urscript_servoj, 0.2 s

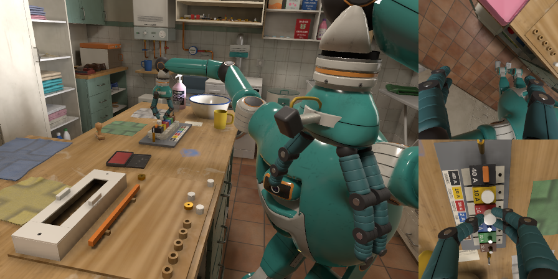R joints 109 135 -95 77 108 -88 2, 232 -733 101, 3 -2 -100, 79 -62 3, 11, tips 0 -14 145, 12 13 146, -12 15 146. L joints 147 94 -77 109 -53 115 -34, 370 295 292, 0 0 -100, 0 -100 0, 126, tips 0 75 145, 12 -74 147, -12 -74 147. Torso joints 390. Base. Camera 626 487 485, -44 -82 -36, -89 46 5
servoj([1.8984, 2.3587, -1.6498, 1.3366, 1.8819, -1.5407, 0.0436]) # right
rq_move(233) # right
set_thumb([0.000, -0.014, 0.145]) # right
set_index([0.012, 0.013, 0.146]) # right
set_middle([-0.012, 0.015, 0.146]) # right
servoj([2.5694, 1.6381, -1.3498, 1.9079, -0.9225, 2.0132, -0.5934]) # left
rq_move(0) # left
set_thumb([0.000, 0.075, 0.145]) # left
set_index([0.012, -0.074, 0.147]) # left
set_middle([-0.012, -0.074, 0.147]) # left
set_torso([0.390])
set_base([0.000, 0.000, 0.0000])

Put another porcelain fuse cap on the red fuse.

servoj([1.8998, 2.3595, -1.6631, 1.3411, 1.8850, -1.5270, 0.0437]) # right
rq_move(255) # right
set_thumb([0.000, 0.000, 0.139]) # right
set_index([0.012, 0.002, 0.142]) # right
set_middle([-0.012, 0.001, 0.141]) # right
set_base([0.000, 0.000, -0.0002])
